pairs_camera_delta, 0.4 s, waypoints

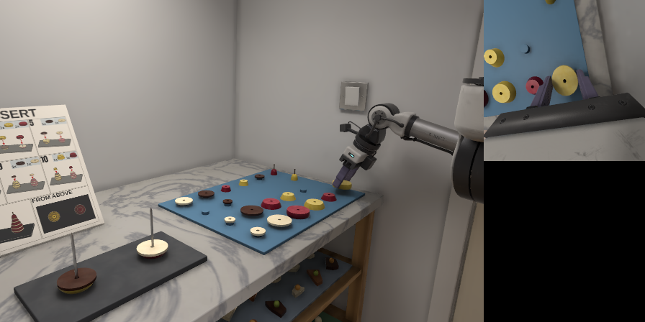R 294 59 1010, -34 79 51, 68 -17 71, 47. Base. Camera 352, 2 -97 -25

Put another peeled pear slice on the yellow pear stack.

position x=-118 y=-31 z=-112 grip=-1 | base forward=+0 left=+0 turn_left=+0.0
